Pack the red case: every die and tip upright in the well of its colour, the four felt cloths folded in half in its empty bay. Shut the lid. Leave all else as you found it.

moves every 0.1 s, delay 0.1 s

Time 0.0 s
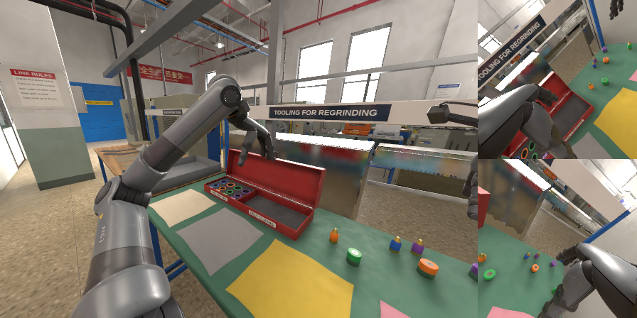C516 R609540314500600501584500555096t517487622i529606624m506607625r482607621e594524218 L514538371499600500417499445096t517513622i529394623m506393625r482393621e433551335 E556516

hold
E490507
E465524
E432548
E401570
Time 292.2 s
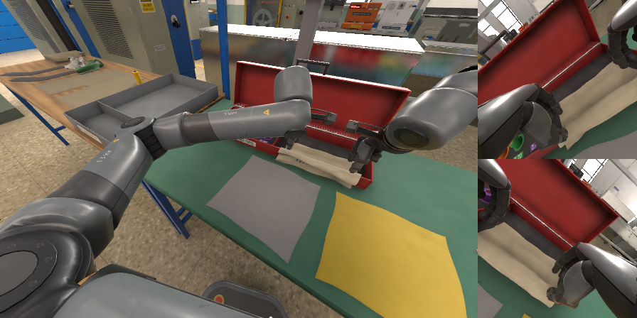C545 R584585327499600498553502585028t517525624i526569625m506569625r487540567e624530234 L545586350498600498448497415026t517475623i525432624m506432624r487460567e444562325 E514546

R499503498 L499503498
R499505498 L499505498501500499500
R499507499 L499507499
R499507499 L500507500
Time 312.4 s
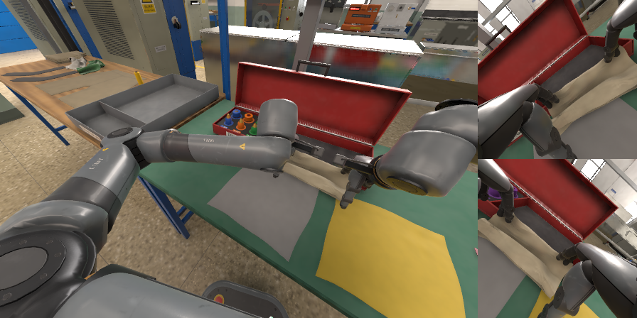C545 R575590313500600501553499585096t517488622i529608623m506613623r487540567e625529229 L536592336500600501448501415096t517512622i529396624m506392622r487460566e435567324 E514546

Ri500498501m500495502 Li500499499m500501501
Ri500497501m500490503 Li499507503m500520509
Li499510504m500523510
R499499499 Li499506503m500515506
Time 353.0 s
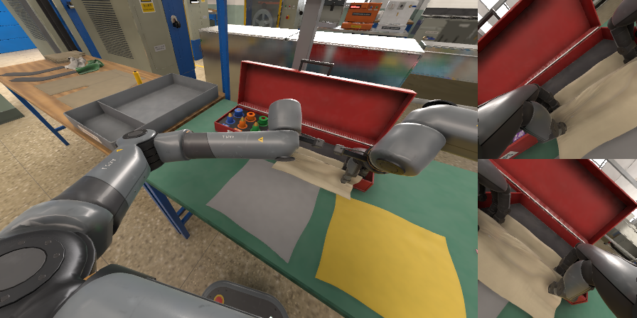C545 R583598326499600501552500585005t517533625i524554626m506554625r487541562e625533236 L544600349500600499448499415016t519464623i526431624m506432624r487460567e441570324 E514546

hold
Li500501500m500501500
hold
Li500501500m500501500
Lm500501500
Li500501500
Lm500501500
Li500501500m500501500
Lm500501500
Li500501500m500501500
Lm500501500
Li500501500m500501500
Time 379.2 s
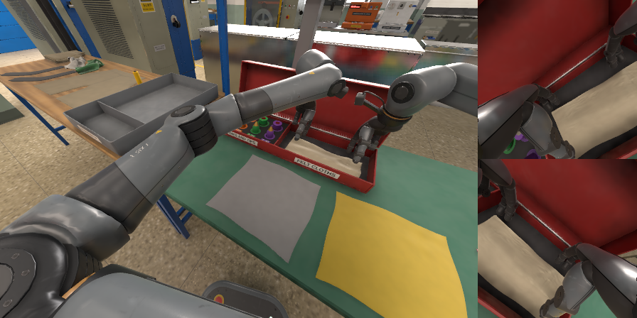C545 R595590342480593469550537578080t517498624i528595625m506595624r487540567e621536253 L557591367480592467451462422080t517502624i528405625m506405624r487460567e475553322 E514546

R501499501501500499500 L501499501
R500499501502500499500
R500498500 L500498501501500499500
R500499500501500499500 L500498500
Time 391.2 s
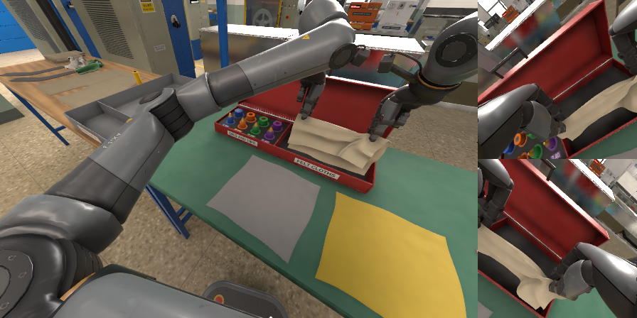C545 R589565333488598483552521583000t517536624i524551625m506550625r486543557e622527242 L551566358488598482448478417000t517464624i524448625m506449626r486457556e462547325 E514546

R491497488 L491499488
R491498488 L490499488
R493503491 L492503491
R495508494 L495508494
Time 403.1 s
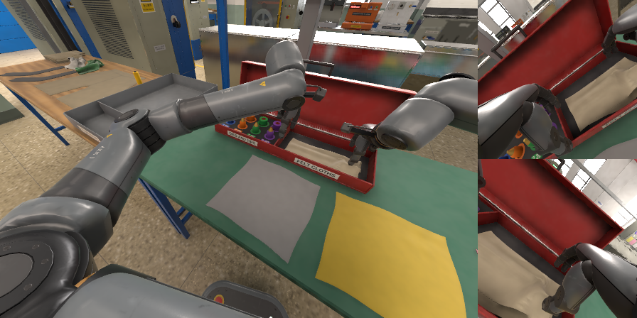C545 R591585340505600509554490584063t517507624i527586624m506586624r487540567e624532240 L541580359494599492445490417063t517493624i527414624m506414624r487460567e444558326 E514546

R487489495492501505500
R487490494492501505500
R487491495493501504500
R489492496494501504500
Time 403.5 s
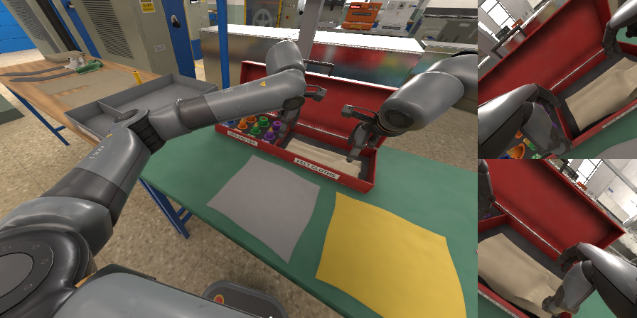C545 R586581338498600499555502583063t517507624i527586624m506586624r487540567e623531244 L541580359494599492445490417063t517493624i527414624m506414624r487460567e444558326 E514546

R492494496495500503500
R495496497497500502500
R497497498498500501500
hold
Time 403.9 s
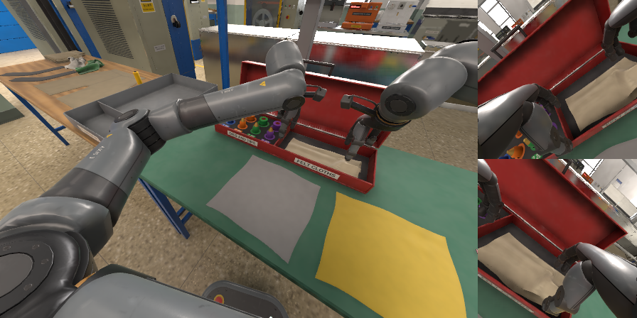C545 R583579337495600493555508583063t517507624i527586624m506586624r487540567e622531245 L541580359494599492445490417063t517493624i527414624m506414624r487460567e444558326 E514546

R499500500
hold
hold
hold
B496500500
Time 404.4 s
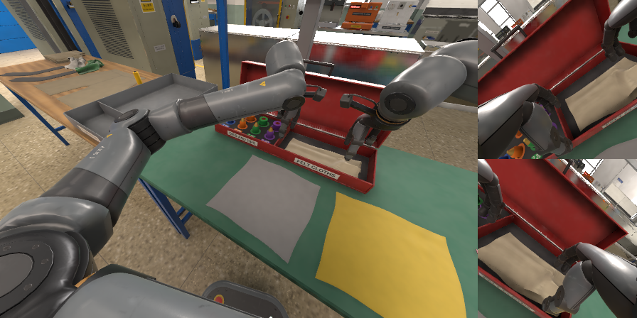C545 R583579337495600493555508583063t517507624i527586624m506586624r487540567e622531245 L541580359494599492445490417063t517493624i527414624m506414624r487460567e444558326 E514546

B488500500
B480500500
B481500500
R499498498
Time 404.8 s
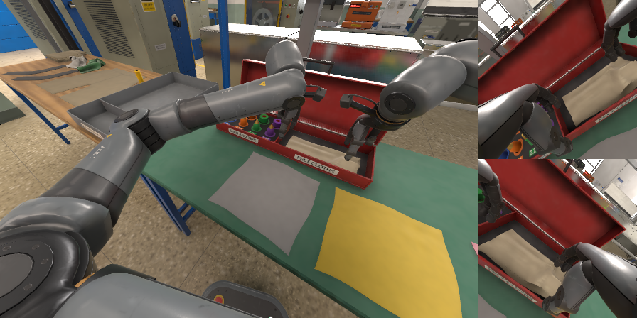C545 R583579337495600494555508583063t517507624i527586624m506586624r487540567e622531247 L541579359494600492445490417063t517493624i527414624m506414624r487460567e444558327 E514546

hold
hold
hold
hold
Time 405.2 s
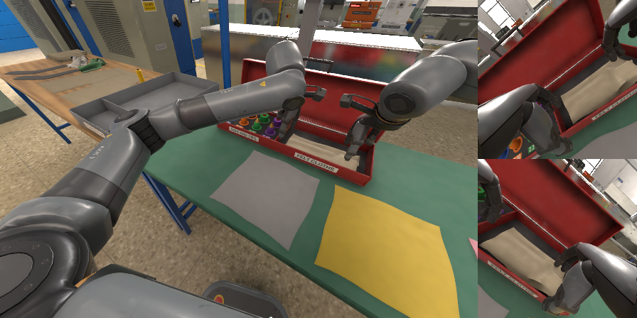C546 R583579337495600493555508583063t517507624i527586624m506586624r487540567e622531245 L540580359494599492445490417063t517493624i527414624m506414624r487460567e444558325 E514546

hold
hold
hold
hold
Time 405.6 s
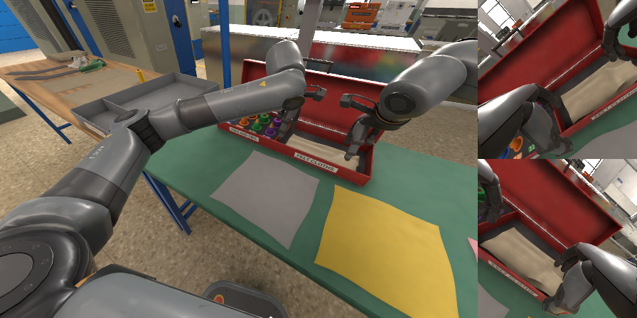C546 R583579337495600493555508583063t517507624i527586624m506586624r487540567e622531245 L541580359494599492445490417063t517493624i527414624m506414624r487460567e444558325 E514546

hold
R496500497 L496500498
R492501495 L492501496
R485501492501501499500 L486501493501501499500
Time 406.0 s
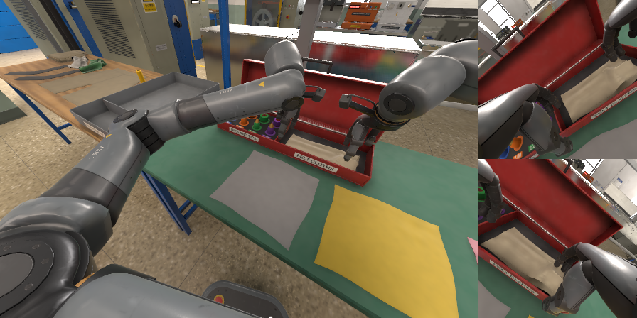C545 R581580336495600493555508583063t517507624i527586624m506586624r487540567e622530245 L539580358494599492445490417063t517493624i527414624m506414624r487460567e442558325 E514546

R479501488 L481501489
R472502483501501499500 L475502486502501499500
R467504480502501499500 L472504483
R466508478502501499500 L470508481501501499500
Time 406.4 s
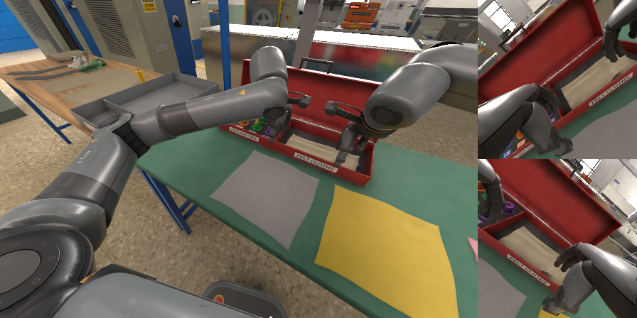C545 R568581328497600496557505582063t517507624i527586624m506586624r487540567e621530248 L528581352496600495444493418063t517493624i527414624m506414624r487460567e431561323 E514546

R467510476501501499500 L470511479501501499500
R467513475501501499500 L472514477502501500500
R468514474501500499500 L474516477
R470516474501500499500 L474517477501500499500
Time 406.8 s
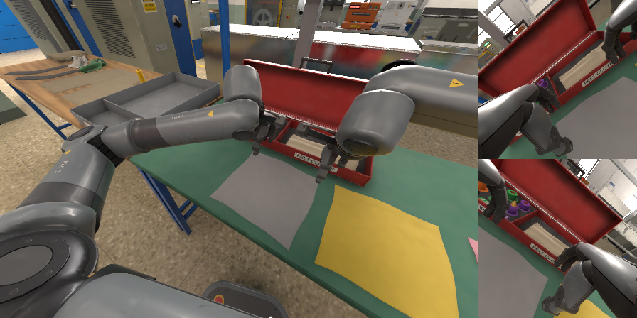C545 R556586319498600498558503582063t517507624i527586624m506586624r487540567e619530254 L517587343497600497443496418063t517493624i527414624m506414624r487460567e417565317 E514546

R471516475501501499500 L475517478501501499500
R474514478501501499500 L478515481501501500500
R479511482501500499500e488499519 L484512483501501500500e482506485
R485509486 L494509486502503500500e505547488
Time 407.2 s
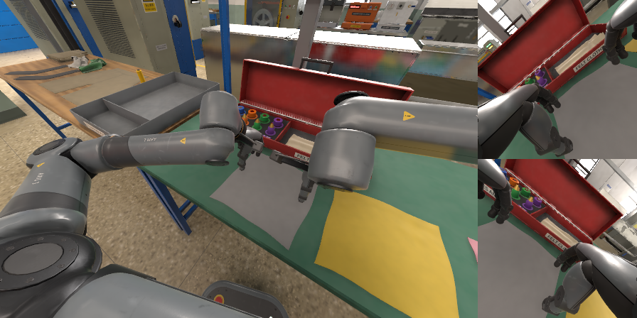C545 R545592310500600500558500581063t517507624i527586624m506586624r487540567e614530263 L508593335499600499442499419063t517493624i527414624m506414624r487460567e405567309 E514546

R490506491 L493507491500501500500e527585482
R494504495500500500500 L490505498498498500500e527571481
R497502497 L492504500e515534488
Le506512496
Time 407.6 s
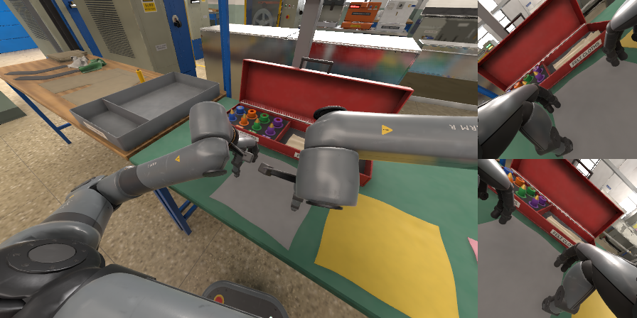C545 R542594307500600501558500581063t517507624i527586624m506586624r487540567e612530266 L505595333500600499442499419063t517493624i527414624m506414624r487460567e413593302 E514546

hold
hold
hold
hold
R500502500 L501502500
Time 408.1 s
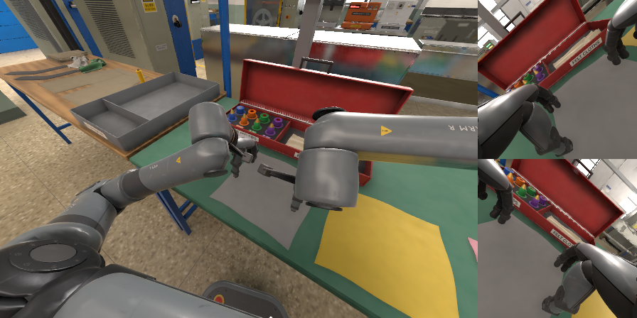C545 R542594307500600500558500581063t517507624i527586624m506586624r487540567e612530266 L505595333499600499442499419063t517493624i527414624m506414624r487460567e414594302 E514546

R501504500 L502504500
R502507500 L503508501
R503510500 L503511501
R503511500 L503513501
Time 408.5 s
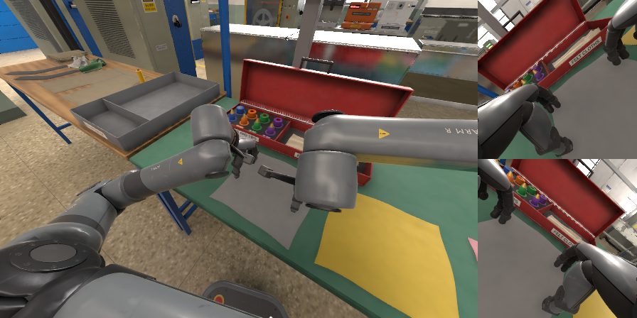C545 R542597307500600500558500581063t517507624i527586624m506586624r487540567e612532266 L506598333499600499442498419063t517493624i527414624m506414624r487460567e413595302 E514546

R502511500 L502512501
R501509500500501500500 L501510500
R500507500 L500508500
R499504500 L500505500
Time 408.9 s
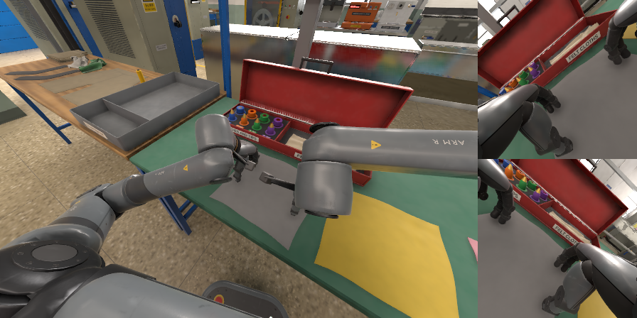C545 R543601307500600500559500581063t517507624i527586624m506586624r487540567e612534267 L506602333499600499442499419063t517493624i527414624m506414624r487460567e413596300 E514546

hold
R500501500 L500502500
hold
hold
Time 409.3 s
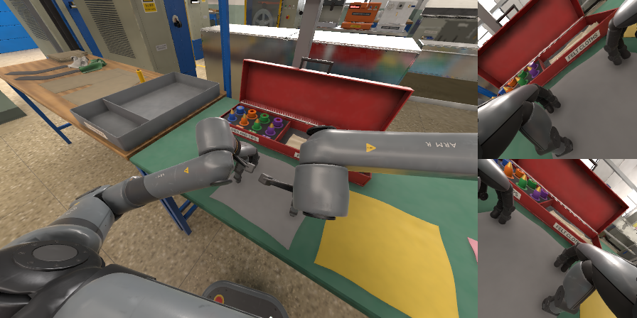C545 R543602307500600500559500581063t517507624i527586624m506586624r487540567e612534267 L506603334500600499442499419062t517493624i527414624m506414624r487460567e412596300 E514546

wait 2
R500501500 L500503500m500499501
R500503500
R500504500 L500504500
R500503501
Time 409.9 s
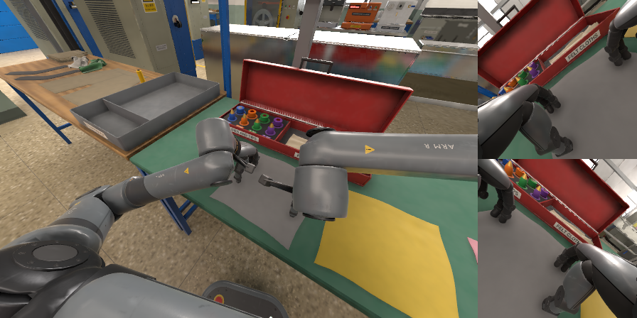C545 R543602307500600501559499581063t517507624i527586624m506586624r487540567e612534268 L507603334500600500442500419062t517493624i527414624m506415624r487460567e412596300 E514546

R500504501
Rt500501500
Rm500500501
R500503500 L500504500499501501500
Lm500498502
hold
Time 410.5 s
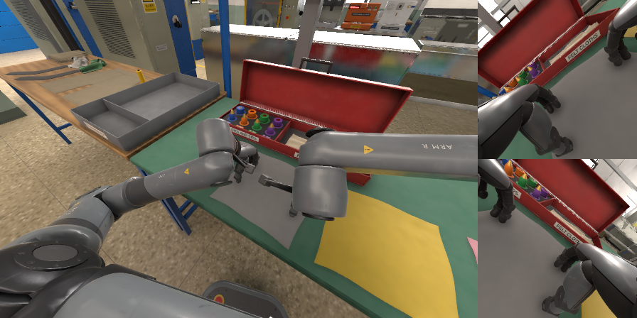C545 R543602307500600501559499581063t516507624i527586624m506586624r487540567e612535268 L507603334500600500442500419062t517493624i527414624m506414624r487460567e412596300 E514546

hold
R501503501t500505500i499494500m500494500 Lt500495500i499506500m500505500
R502503502t500511500i499488500m500489500 L501504502t500490500i499512500m500511500
R502504503m500488500 L502504503t500489500
R502504503t500511500i500495500m500501500 L502504503t500496500i500505500m500499500
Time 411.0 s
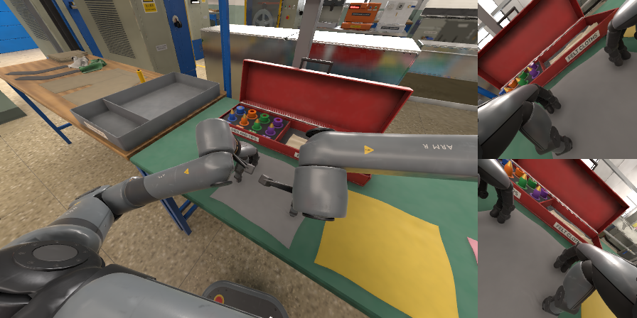C545 R543602308500600501559499581055t516509624i526578624m506583625r487540567e612534268 L507603334500600501441500419051t517487624i526422625m506418625r487460567e413596300 E514546

R502503502t501507500i500498500m500496500 L501504502t500497500i500502500m500497500
R502503503t502522497i499491499m500489498r500500498 L501504502t500497500
R503503504t503536491i499483496m500481495r500500497 L502504503t500501500m500500501
R503504504t504541488i498480495m500479494 L502504504t501486497i499507499m500508499r500500498
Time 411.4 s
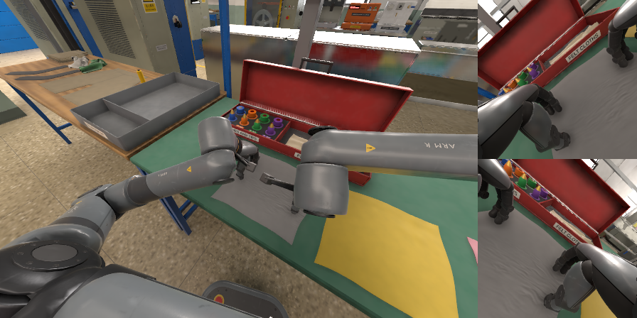C545 R544602309500600500559500581038t516519623i526570624m506575624r487540566e613535267 L508603335500600500441500419044t517483624i526426624m506419624r487460567e414596301 E514546

R503503504t503526491i499485496m500485496r500500497 L502504504t502471492i499514497m500514497r500500497
R502501503t501505499i499492499m500493500r500500497 L502504503t503465489i499516496m500516495
R501502502t500497502i500495500m500498502 Lt502480494i499513497m500512497r500500497
Rt499493504i500497501m500501503r500500497 Lt500498501i500506500m500504500r500500497
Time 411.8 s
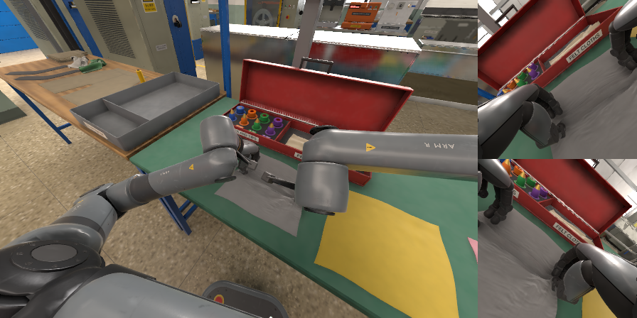C545 R545603310500600501559499581000t519544618i525558622m506559621r487540562e613535267 L508603336499600499441499419002t519455616i525439622m506435621r487460564e414596301 E514546

Rt499492504 Lt499508505i500502501m500499503r500500497
Ri500499501r500500497 Lt498510505i500501501r500500497
Rt499495502i500500501r500501498 Lr500500497
Rt499494502m500501501r500502499 Lt499505502i500500501m500500501
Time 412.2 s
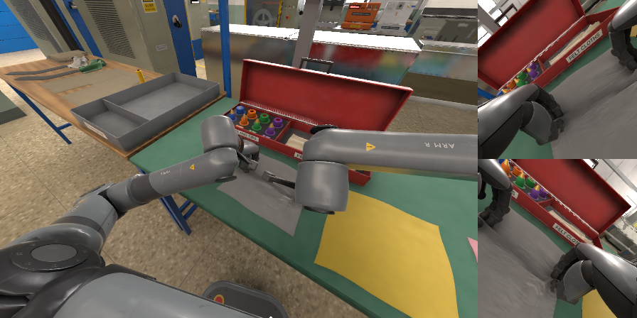C545 R545603310500600501559499581002t518539621i524555623m506560623r487540559e613535267 L508603336499600500441499419007t518462621i525440623m506436623r487460560e414596301 E514546

R500504499i500501501r500501501 Lt499504501i500500501m500499501r500499499
Rt499494502m500501501r500500503 Lt500504501
Rr500499503 Lt500503501r500499501
Rr500499503 Lt500503501m500499501r500500502
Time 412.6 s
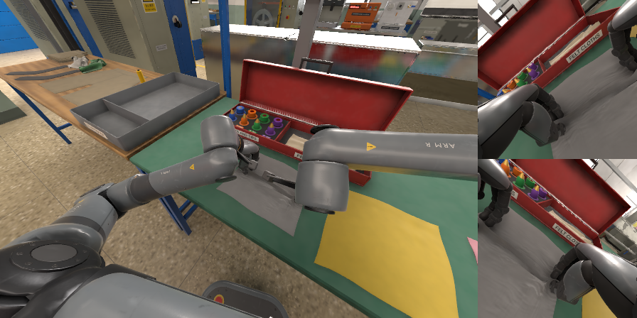C545 R545603310500600501559499581003t517537621i524555623m506560623r487541560e613535267 L508603336500600500441500419012t517466622i525440624m506435623r487459559e414596301 E514546

Rr500500503 Li500499501r500500503
Rt500501500i500498500m500498500r500500502 Lt500494499i500503500m500502500r500500503
R500503499t501513495i499492497m500492497r500501500 Lt502481493i499509497m500508497r500500501
Rt503526488i499485494m500486494r500500498 Lt504469486i499516494m500515494r500500499
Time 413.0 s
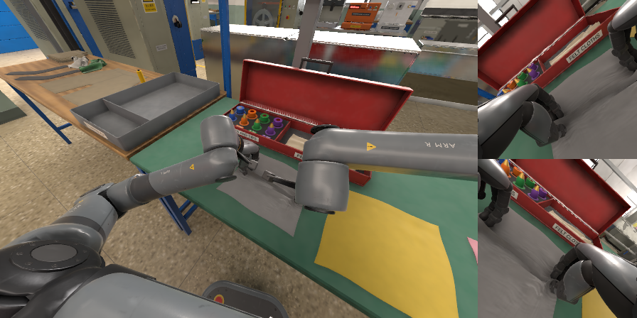C545 R545603310500600501559499581000t518539621i524554624m506557623r487541563e613535266 L508603336500600500441500419005t517461621i525441624m506438623r487459562e414596301 E514546

Rt504529485i499482492m500485492r500500497 L499503500t504471485i499518493m500515493r500500497
Rm500488494r500500497
Rt504528485i498481492m500488494r500500497 Lt504476487i498518493m500510496r500499497
Rt504529485m500487494 Lt504475487i498519492
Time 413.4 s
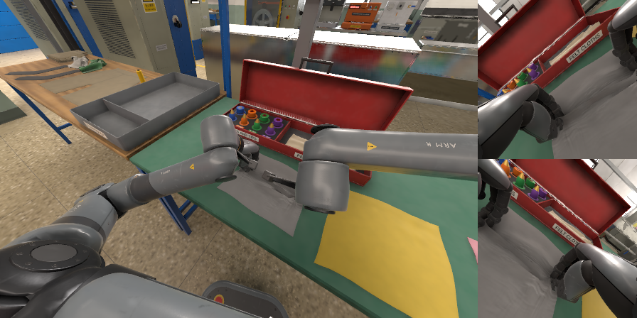C545 R545603310500600501559499581000t517541621i524554624m506553622r487541559e613535266 L508603336500600500441499419000t518455619i524442624m506444621r487459559e414596301 E514546

Ri498480491r500501498 Li498520492m500511495r500499498
R499503498t505530484i498479491m500487493r500501498 Lt504474486i498521492m500512495r500499498
Rt505531483m500486492 L499503500i498521491m500512494
Ri498478490r500501499 Lt504473485i498522491m500512494
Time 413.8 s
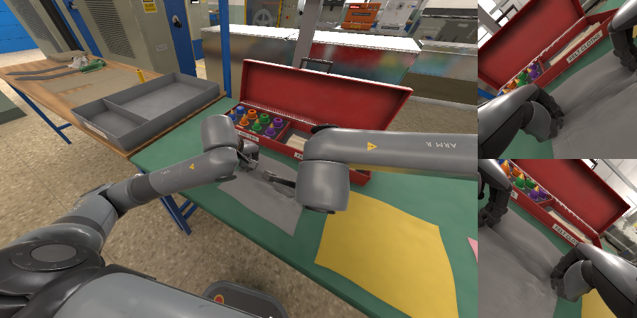C545 R545602310500600501559499581000t517541621i524553625m506552622r487542557e613535266 L508603336500600500441500419000t518456620i524443625m506445622r486457557e414596301 E514546

Rt505532483m500486492 L499503500t504472484m500512493
hold
Ri498478490m500486492 Li498522490m500513493
Rm500485492
R500503499t505533482 Lt504471484
Ri498477489m500485491
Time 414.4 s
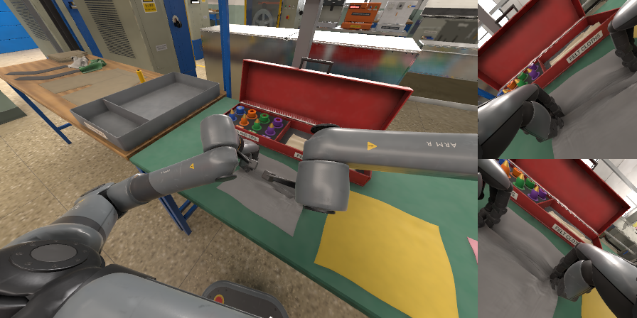C545 R545602310500600501559499581000t517540622i524552625m506551623r486543557e613534266 L508603336500600500441499419000t518456620i524443625m506446622r486457556e414596301 E514546

L499503500
R500502498t505534481m500485491 L499501500i498523490
R500500499 L500499500
R500497499i498477489 L500497501
R500494499 L500494501t505470483m500513493
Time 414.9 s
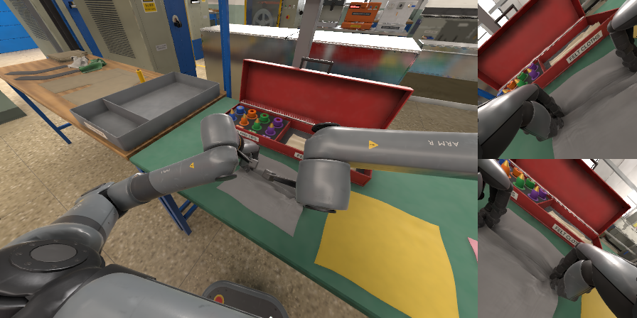C545 R545602310500600501559500581000t517540622i524552625m506550623r486543557e613534266 L508602336499600499441499419000t517456621i524444625m506446622r486457556e415595302 E514546

R501492500t505535481m500485491 L500492501i498523489
R501492501 L500491501
R501491501i498477489 L500491501i498524489m500514493
R501491501 L501490501
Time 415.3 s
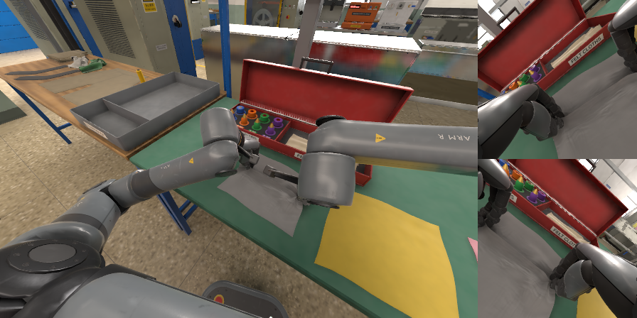C545 R545598310500600501559500581000t517540622i524551625m506550623r486543557e614533265 L509598337499600499441499419000t518455621i524443625m506446622r486457556e416594304 E514546

R501490501 L501490501
R501490500m500485490 L501489501
R501489501t506536480 L501488502
R501491501 L500491501
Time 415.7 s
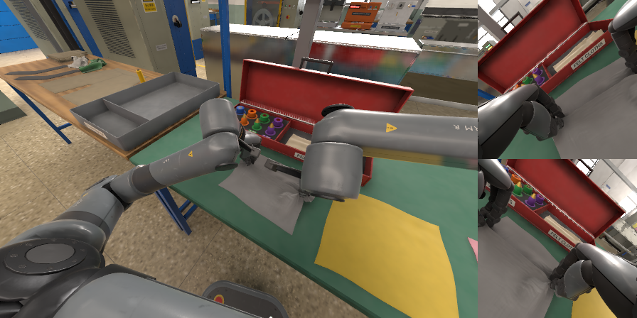C545 R545594311500600501559500581000t517540622i524551625m506550623r486543557e614531263 L509594337499600499441499419000t518456621i524444626m506447623r486457556e418593306 E514546

R501495500 Lm500514492
Rm500484490 L500499500
hold
hold
R500499500 L500498501
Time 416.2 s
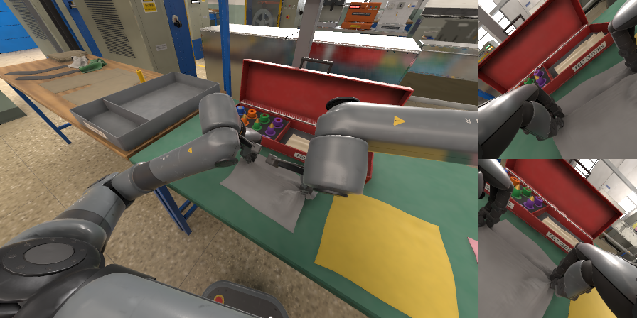C545 R545592311500600500559500581000t517540623i524551625m506550623r486543557e614530263 L509593337499600499441499419000t518456621i524444626m506447623r486457556e418592307 E514546

R500496501 L500496501
R501493501 L501493501
R502490501 L502491502
R503487502 L503487502499499500500
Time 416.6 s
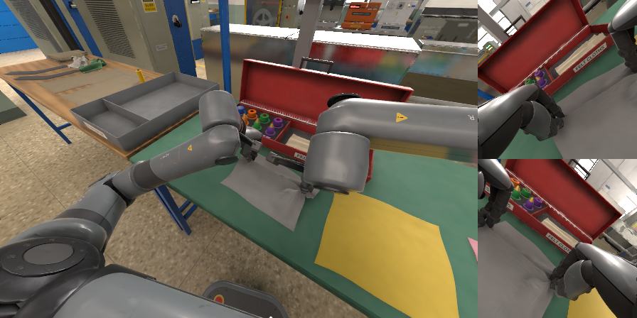C545 R546590311500600500559500581000t517540623i524551625m506550623r486543557e614529262 L510590338499600499441499419000t518456621i524444626m506447623r486457556e420591308 E514546

R504484503499499501500 L503484503
R504481504 L504482503499500501500
R504479504499500501500 L504479504e506482513
R505478504 L505478504e502474514
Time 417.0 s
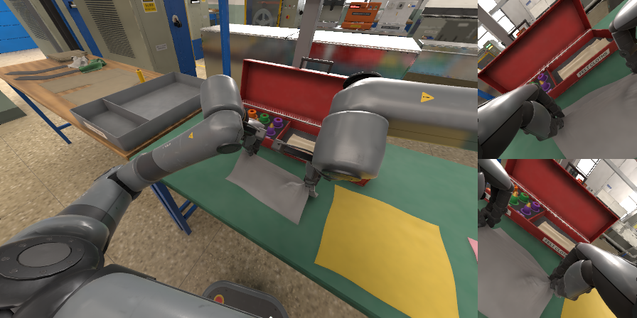C545 R547582313499600499558501581000t516540622i524551625m506550623r486543557e615527258 L511583339498600498442497419000t518456621i524444626m506447623r486457556e424586313 E514546

R507478505499500500500 L506479504499500500500e500472513
R510480505499500500500 L509480505e502471513
R513482506 L512481505499500500500e504471512
R516484507499499501500 L514483506499499501500e507470512
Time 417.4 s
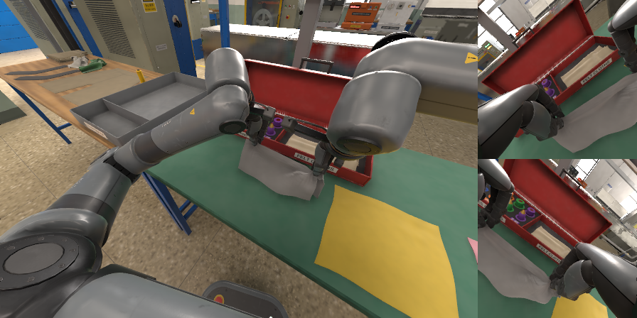C545 R551574314498600498558503581000t516540622i524551625m506550623r486543557e617525254 L514575341497600497442496419000t518456621i524444626m506447623r486457556e425574318 E514546

R517486507 L516486506499499501500e510470511
R519490507498499501500 L518488506499498500500e510474509
R521492508498499501500 L519491506499498500500e516481508
R522494508499499501500 L520493506
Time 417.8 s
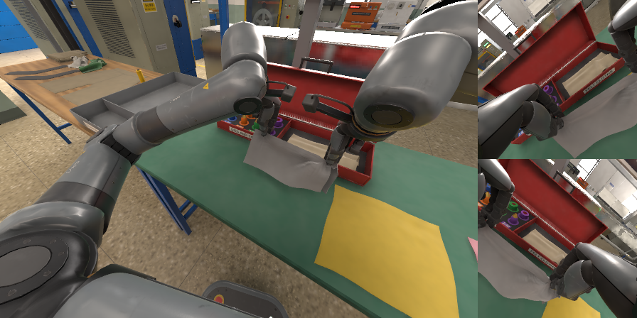C545 R558569317497600496557505582000t516540622i524551625m506550623r486543557e619525248 L522569343496600495444494418000t518456621i524444626m506447623r486457556e430563323 E514546

R522495507499499501500 L521495506499499501500
R522496507 L521495507
R522496507499499500500 L521495506499499500500
R521495507499498500500 L521496506499499500500
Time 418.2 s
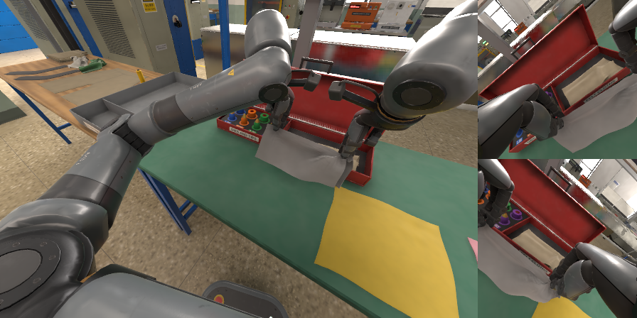C545 R568566321496600494556507583000t516540622i524551625m506550623r486543557e621526242 L530567346495600493445491417000t518456621i524444626m506447623r486457556e439560325 E514546

R521494507499499501500 L521496506499499500500
R520496507499499501500 L519496505499499500500
R518497506 L517496505499499500500
R514497505 L514497504
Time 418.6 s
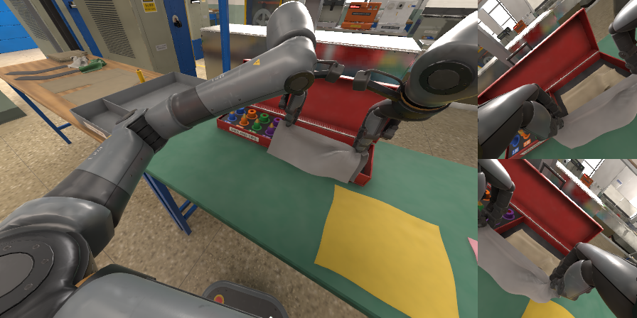C545 R576564323495600492554509584000t516541622i524551625m506550623r486543557e622527238 L539565348494599491446489416000t518456621i524444626m506447623r486457556e448557326 E514546

R511497504500500500500 L511497503500500501500
R508497503499499500500 L507498502
R506498502 L505498502500499500500
R503499501500500500500 L503499502
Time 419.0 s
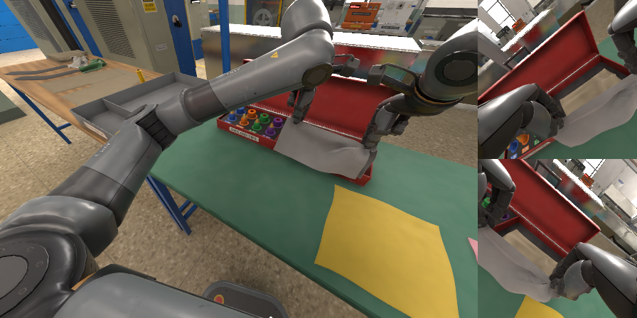C545 R581563325495599492553510584000t516541622i524551625m506550623r486543557e623527237 L544564350493599490447488416000t518456621i524444626m506447623r486457556e452555326 E514546

R501500500
hold
hold
L500500500
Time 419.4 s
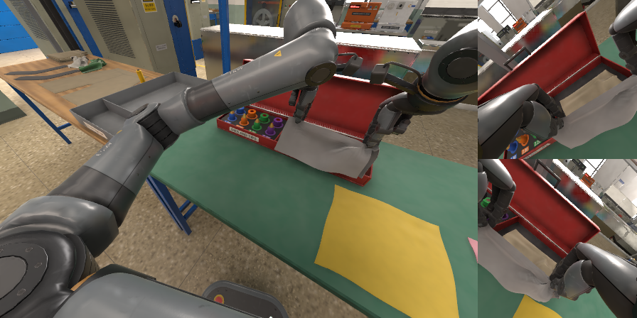C545 R582563325495600492553510584000t516541622i524551625m506550623r486543557e623527237 L544564350494599490447488416000t518456621i524444626m506447623r486457556e452555326 E514546

hold
hold
hold
hold
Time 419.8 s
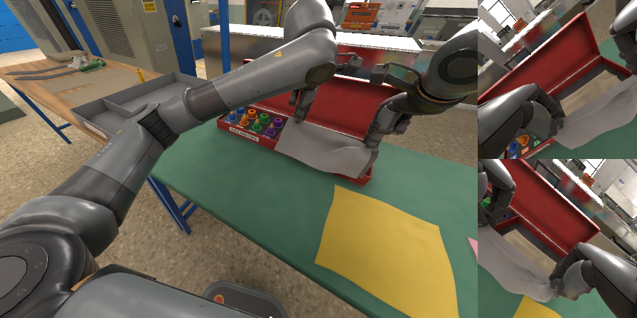C545 R582563325495600492553510584000t516541622i524551625m506550623r486543557e623527237 L544564350494599490447488416000t518456621i524444626m506447623r486457556e452555326 E514546

hold
hold
hold
R501501500 L500501500
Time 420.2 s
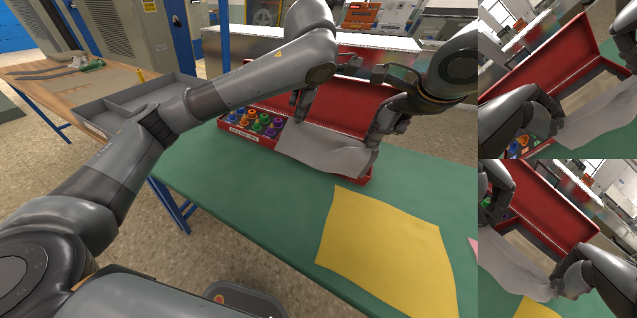C545 R582563325495600492553510584000t516541622i524551625m506550623r486543557e623527237 L544564350494599490447488416000t518456621i524444626m506447623r486457556e452555326 E514546

R501503501 L500503500
R501506502 L501506501
R501508502499500501500 L502509502499500500500
R502511503 L502512502
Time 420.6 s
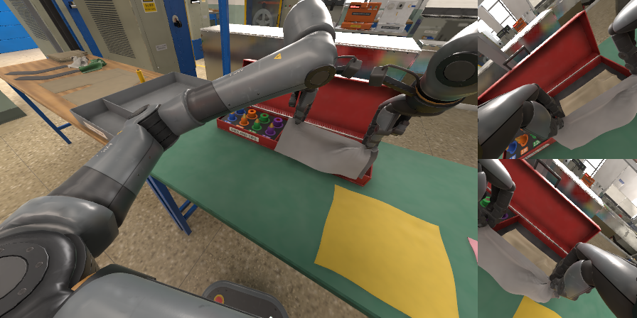C545 R582565326494600492553510584000t516541622i524551625m506550623r486543557e623528237 L545566350494599490447488416000t518456621i524444626m506447623r486457556e453556326 E514546

R503513504 L503513503499500501500
R505514506499500500500 L504513506
R506513509499500501500 L505513509499500501500t505469483
R507512511498500501500 L506512511498500501500
